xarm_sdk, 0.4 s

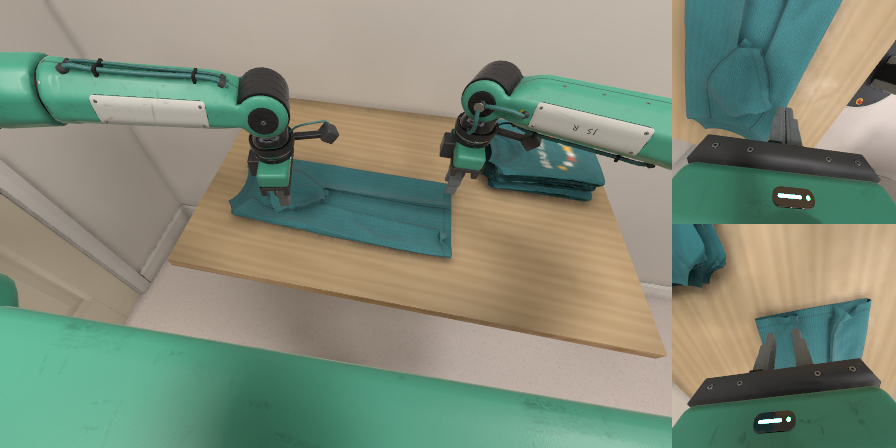R 600 -160 68, 0 0 -100, -100 7 0, 24. L 489 168 89, 1 0 -100, -99 -17 -1, 0. Base. Camera 126 11 557, 56 9 -82, 15 -99 0
right.set_servo_cartesian([599.5, -160.2, 67.8, -179.9, -0.2, -93.8])
right.set_gripper_position(189)
left.set_servo_cartesian([489.2, 168.3, 88.6, -179.7, -0.2, -80.5])
left.set_gripper_position(0)
base.move(0.0, 0.0, 0.0)

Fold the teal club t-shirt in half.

right.set_servo_cartesian([591.8, -159.0, 66.6, -179.5, 0.3, -88.6])
right.set_gripper_position(282)
left.set_servo_cartesian([494.4, 157.4, 86.8, -180.1, 0.2, -84.3])
left.set_gripper_position(278)
